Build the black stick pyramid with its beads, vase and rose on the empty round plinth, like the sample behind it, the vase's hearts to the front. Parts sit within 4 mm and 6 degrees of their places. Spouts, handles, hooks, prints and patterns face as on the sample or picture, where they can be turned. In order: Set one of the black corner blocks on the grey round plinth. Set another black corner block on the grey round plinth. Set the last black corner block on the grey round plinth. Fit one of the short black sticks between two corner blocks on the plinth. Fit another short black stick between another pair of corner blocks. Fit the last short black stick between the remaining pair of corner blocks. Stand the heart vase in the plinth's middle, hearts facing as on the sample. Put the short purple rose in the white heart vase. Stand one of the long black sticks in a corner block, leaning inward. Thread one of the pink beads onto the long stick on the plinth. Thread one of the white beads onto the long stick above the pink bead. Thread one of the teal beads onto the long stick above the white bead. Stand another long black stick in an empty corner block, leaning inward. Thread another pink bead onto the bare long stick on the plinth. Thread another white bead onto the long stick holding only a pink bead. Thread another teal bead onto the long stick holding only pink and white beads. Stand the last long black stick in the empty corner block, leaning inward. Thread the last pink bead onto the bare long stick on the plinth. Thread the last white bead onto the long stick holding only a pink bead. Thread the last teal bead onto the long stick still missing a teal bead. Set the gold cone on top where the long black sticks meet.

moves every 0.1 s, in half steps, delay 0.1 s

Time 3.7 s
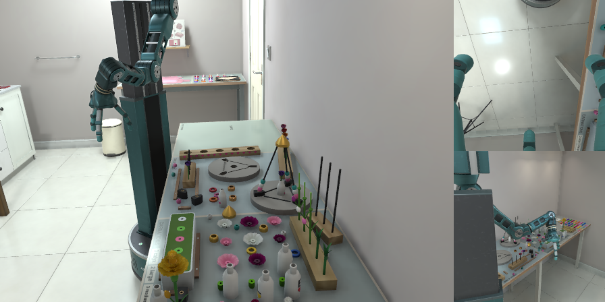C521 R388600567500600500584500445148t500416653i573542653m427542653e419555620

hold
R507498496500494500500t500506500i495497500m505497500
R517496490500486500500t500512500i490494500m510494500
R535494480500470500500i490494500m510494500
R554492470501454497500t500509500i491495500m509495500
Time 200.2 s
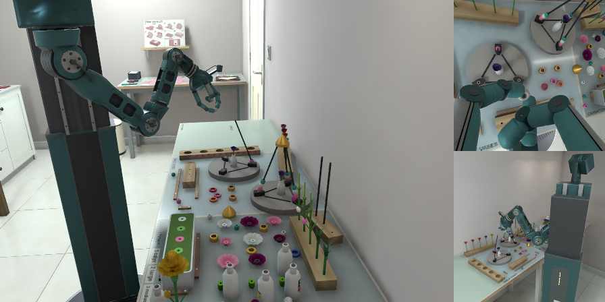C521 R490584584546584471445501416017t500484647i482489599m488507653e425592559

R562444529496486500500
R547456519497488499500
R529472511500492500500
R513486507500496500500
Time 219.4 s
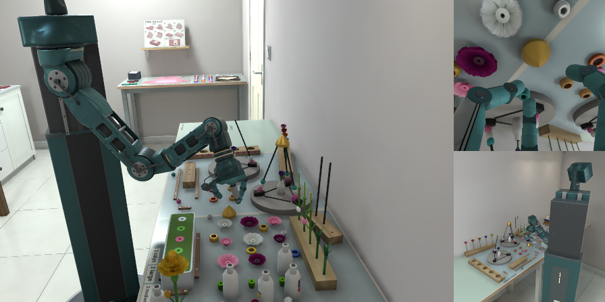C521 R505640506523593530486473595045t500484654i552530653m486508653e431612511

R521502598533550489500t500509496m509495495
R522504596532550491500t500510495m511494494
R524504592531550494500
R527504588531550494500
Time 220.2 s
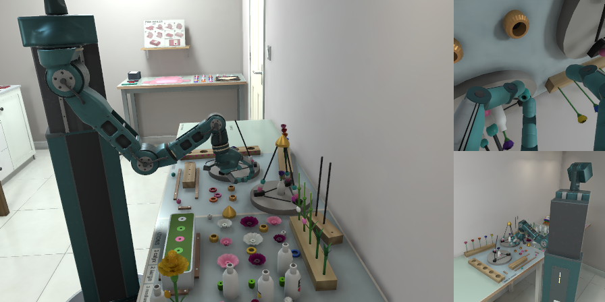C521 R516641546559572536545434560045t500484653i552530653m486508654e430613525

R513498559529552507500t500506499m511493495
R510494554528552509500t500509498m511493493
R505492550526552510500
R499488547526552510500
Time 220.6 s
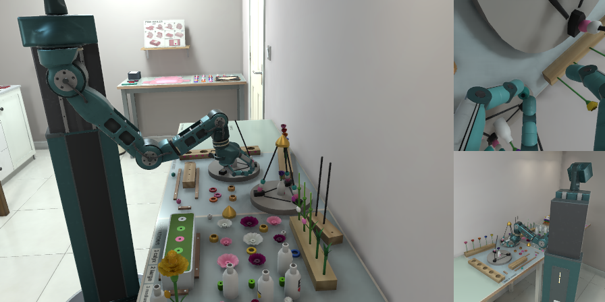C521 R519640559568569525565428523043t500483654i552530653m488507653e431611531

R495482544527552512500t500501499m497502501
R492478539526552513500
R488472536525552511500
R489480522516532507500t500498500
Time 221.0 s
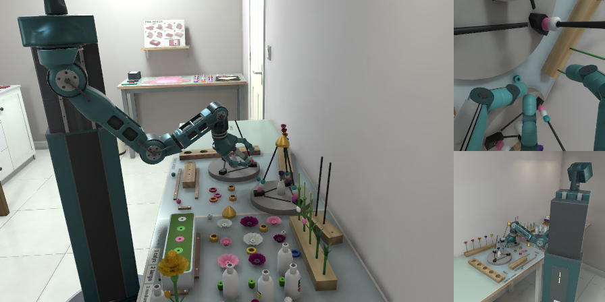C521 R517636568569572511573434481039t500487652i552530653m490506651e433609536

R496492505506510503500
hold
R501500497
hold
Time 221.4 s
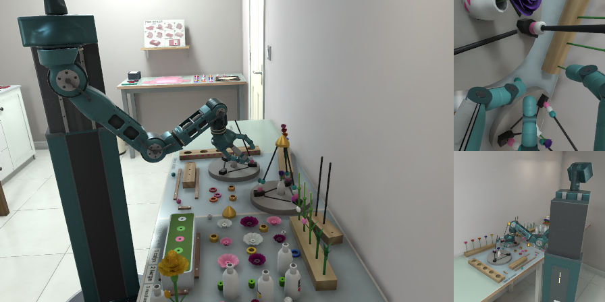C521 R516634569568573509572437471041t500486652i552530653m488507652e434608537

R502500499500498500500t500492500i497498500m492505500
R505502497496490497500i492495500
R511506491491480496500t500493500i490494500
R519510485485466494500i490494500
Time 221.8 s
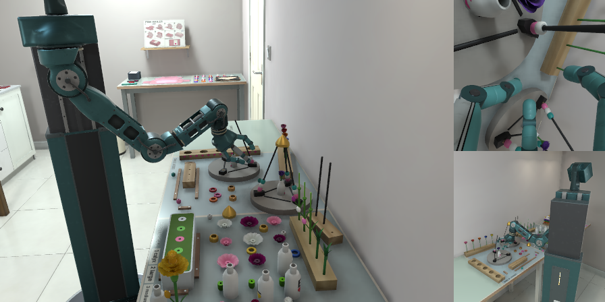C521 R517635569568572511573435476047t500479652i547527653m482510652e434608537

R523512480482454492500i490494500
R522512483479446491500i490494500
R518510487476446490500i490494500
R516508491477446492500i489494500
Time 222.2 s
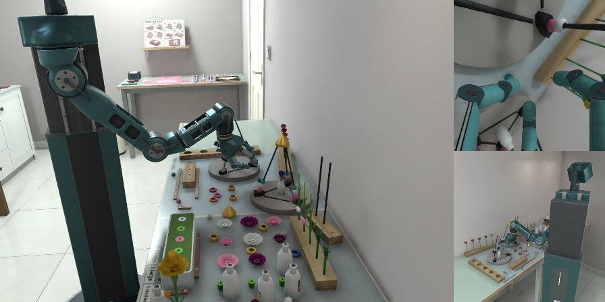C521 R522637566566571525571430512041t500478652i536521653m480511652e437606535

R513506495477444492500i489494500
R512506498477444492500i489494500
R509506500477446492500t500505498i495497498m506497498
R508502502477446492500t500499500i501500500m500500501
